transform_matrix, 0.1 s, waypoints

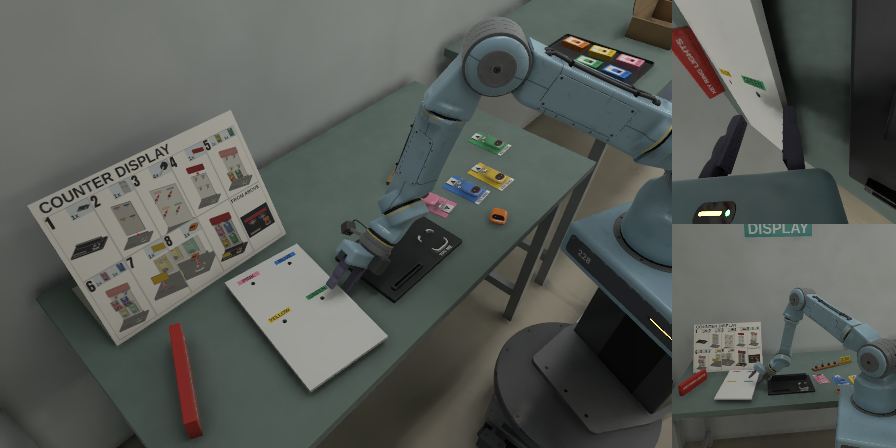R 607 -227 33, 69 16 -71, -69 -16 -70, 44. Base. Camera 897 359 850, -29 -65 -70, -91 41 0
matrix: 0.229 -0.690 0.687 0.607 -0.973 -0.164 0.160 -0.227 0.002 -0.705 -0.709 0.033; gripper: 0.044
base: 0.000 0.000 0.000

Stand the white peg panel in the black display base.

matrix: 0.235 -0.687 0.687 0.609 -0.972 -0.167 0.165 -0.226 0.001 -0.707 -0.707 0.020; gripper: 0.041
